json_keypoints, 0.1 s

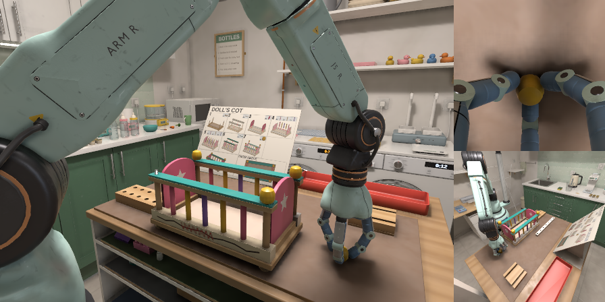R 425 -264 26, 0 0 -100, -50 -87 0, 24, tips 0 -19 146, 17 11 146, -17 11 147. Base. Camera -90 -329 354, 81 54 -24, 55 -84 -1
{"arm": {"points": [425.3, -263.6, 145.7, 436.4, -244.8, 25.7, 414.4, -282.9, 25.8], "thumb": [0.0, -19.3, 146.2], "index": [16.6, 11.4, 146.3], "middle": [-17.3, 11.0, 147.0]}, "base": [0.0, 0.0, 0.000]}

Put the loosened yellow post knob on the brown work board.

{"arm": {"points": [425.4, -263.8, 145.0, 438.1, -242.2, 25.0, 412.9, -285.9, 25.1], "thumb": [0.0, -23.3, 146.2], "index": [19.5, 13.4, 146.3], "middle": [-20.3, 13.1, 147.0]}}
